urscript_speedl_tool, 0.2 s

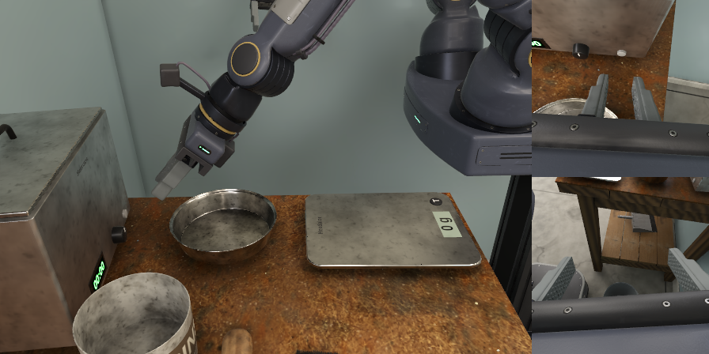R 26 213 1024, 1 54 -84, -98 -15 -11, 110. L -168 328 558, -69 73 -4, -6 0 100, 28. Camera 402, -3 50 86, 100 6 0

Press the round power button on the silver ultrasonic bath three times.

speedl(in_tool([0.000, 0.000, 0.000, 0.00, 0.00, 0.00]), a=5) # right
rq_move(0) # right
speedl(in_tool([0.007, -0.001, -0.183, 0.00, 0.04, 0.00]), a=5) # left
rq_move(98) # left
